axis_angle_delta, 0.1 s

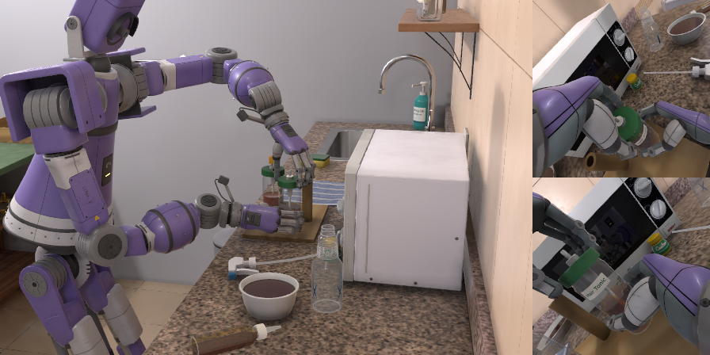R 473 159 60, 59 78 -21, 80 -60 1, 47, tips 16 12 124, 21 73 125, 4 75 125, -13 77 122. L 465 157 154, -1 1 -100, -82 57 1, 71, tips 15 -4 125, 22 -90 126, 4 -90 126, -12 -90 122. Base. Camera 763 -1443 646, -21 93 -29, 98 21 -1

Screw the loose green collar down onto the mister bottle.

right position: 0.0 0.0 0.0; gripper: 3.2; thumb: 0.1 2.9 -0.5; index: -0.1 -1.5 -0.3; middle: 0.0 -0.9 -0.2; ring: 0.0 -0.3 0.0
left position: 0.2 0.0 0.0; rotation: -0.02 -0.01 1.00 24.0; gripper: 7.1; thumb: 0.0 0.0 0.0; index: 0.0 0.0 0.0; middle: 0.0 0.0 0.0; ring: 0.0 0.0 0.0
base: 0.0 0.0 0.0
